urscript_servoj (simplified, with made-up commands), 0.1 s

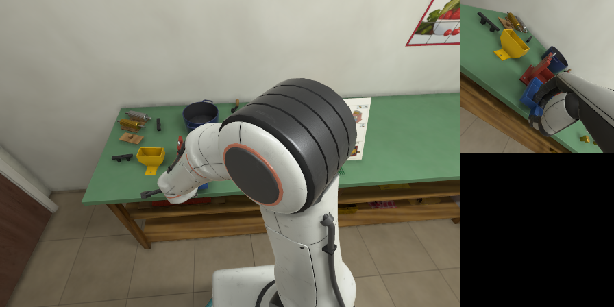R joints -42 15 132 -92 35 104, 494 247 45, 5 -12 -99, 100 1 5, 22, tips 22 45 176, 34 88 177, 9 88 177, -15 61 79, -31 59 72. Torso joints 502. Base. Head -5 48. Camera 19 151 767, 67 -6 -74, -9 -100 0
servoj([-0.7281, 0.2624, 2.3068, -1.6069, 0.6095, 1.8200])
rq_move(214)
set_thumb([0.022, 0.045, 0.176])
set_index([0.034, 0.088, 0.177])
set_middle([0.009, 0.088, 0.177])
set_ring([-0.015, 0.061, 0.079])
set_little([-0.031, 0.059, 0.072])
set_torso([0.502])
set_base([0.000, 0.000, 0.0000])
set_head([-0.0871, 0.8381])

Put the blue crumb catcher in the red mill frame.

servoj([-0.7183, 0.2700, 2.2965, -1.6117, 0.6048, 1.8181])
rq_move(243)
set_thumb([0.026, 0.073, 0.166])
set_index([0.032, 0.076, 0.173])
set_middle([0.009, 0.075, 0.172])
set_ring([-0.014, 0.061, 0.079])
set_little([-0.030, 0.059, 0.072])
